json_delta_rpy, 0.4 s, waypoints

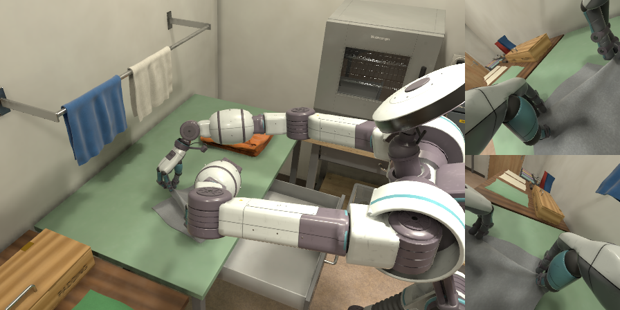R 932 -107 883, 2 2 -100, 45 89 3, 0, tips 22 45 154, 31 65 156, 7 64 154. L 745 -7 835, 1 2 -100, -52 -86 -2, 30, tips 21 -33 153, 30 -83 155, 6 -83 155. Base. Camera 171 953 1938, 34 -75 -57, -91 -42 1

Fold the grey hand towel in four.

{"right": {"position": {"x": -0.3, "y": 0.5, "z": -0.2}, "rotation": {"roll": 0.3, "pitch": -0.2, "yaw": -0.4}, "thumb": {"thumb_x": 4.1, "thumb_y": 35.0, "thumb_z": -14.7}, "index": {"index_x": -2.5, "index_y": -23.6, "index_z": -10.5}, "middle": {"middle_x": 0.3, "middle_y": -10.5, "middle_z": -5.3}}, "left": {"position": {"x": 0.0, "y": 0.0, "z": 4.0}, "grip": 0.23, "thumb": {"thumb_x": 0.9, "thumb_y": -0.9, "thumb_z": 0.0}, "index": {"index_x": 0.0, "index_y": 1.3, "index_z": 0.1}, "middle": {"middle_x": 0.1, "middle_y": 1.3, "middle_z": 0.1}}, "base": {"forward": -0.4, "left": 0.0, "turn_left": 0.0}}
